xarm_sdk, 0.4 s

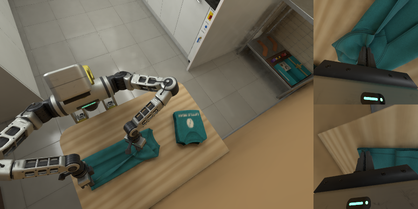R 461 -156 823, 49 0 -87, -87 0 -49, 3. L 424 139 832, 37 0 -93, -79 -52 -32, 3. Base. Camera 534 68 1768, -30 30 -91, 49 86 12
right.set_servo_cartesian([460.7, -155.6, 823.0, -150.8, -0.3, -90.0])
right.set_gripper_position(26)
left.set_servo_cartesian([423.6, 138.7, 831.8, -161.3, -10.9, -60.1])
left.set_gripper_position(24)
base.move(0.0, 0.0, 0.0)

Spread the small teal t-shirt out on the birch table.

right.set_servo_cartesian([467.3, -155.4, 822.4, -150.7, -0.3, -90.0])
right.set_gripper_position(4)
left.set_servo_cartesian([417.7, 130.7, 831.9, -161.3, -10.9, -60.1])
left.set_gripper_position(3)
base.move(-0.1, 0.0, 0.0)
